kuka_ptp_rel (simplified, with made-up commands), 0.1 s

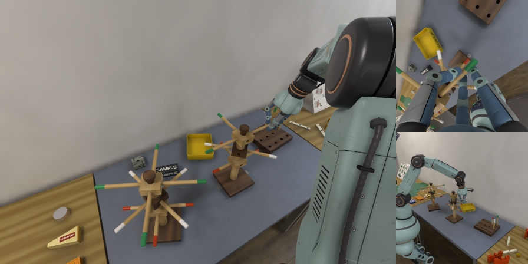R joints 49 19 93 25 61 112, 393 -337 278, 25 13 -96, -96 -12 -27, 17, tips 0 -9 147, 14 16 156, -15 12 156. Torso joints 273. Base. Head -29 42. Camera 46 170 730, 65 -35 -67, -48 -88 0

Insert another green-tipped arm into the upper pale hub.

PTP_REL {A1 -0.03, A2 -0.24, A3 0.50, A4 0.06, A5 -0.25, A6 -0.10}
GRIP(2.3)
